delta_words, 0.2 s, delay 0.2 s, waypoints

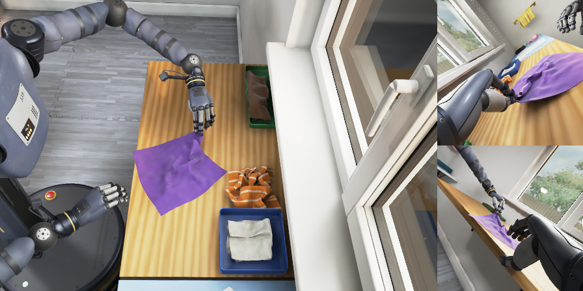R -251 1048 566, 53 71 47, 53 -71 47, 46, tips 15 16 124, 21 77 126, 4 77 125, -12 78 122, -27 79 109. L -12 1030 826, 12 84 -53, -19 54 82, 0, tips 13 -46 123, 22 -51 126, 9 -53 128, -11 -43 120, -28 -49 109. Base. Camera 1846, 4 80 59, 100 -5 0

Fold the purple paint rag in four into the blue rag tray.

R left 6 down 6 away 46 cw 5 close 1t500501500i500499500m500499500r500499500l500500500 L right 0 tipaway 0t506465480i496524488m496515491r500500500l500500500 B500500500
